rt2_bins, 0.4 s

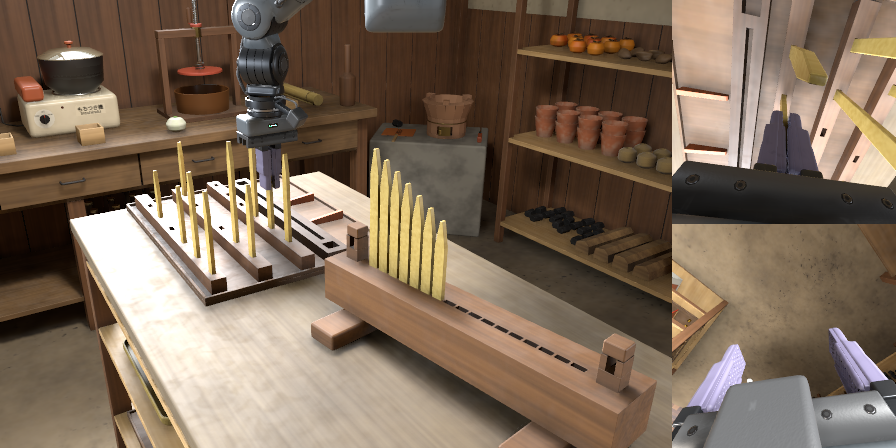R 397 -431 1193, 0 0 -100, 0 -100 0, 94. L 239 543 1006, 0 0 -100, 81 59 0, 6. Base. Camera 20 1610 1376, 9 -92 -39, -100 -9 -1

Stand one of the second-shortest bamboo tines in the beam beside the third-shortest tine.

0 128 128 128 128 128 128 0 111 130 187 128 128 128 255 128 128 128
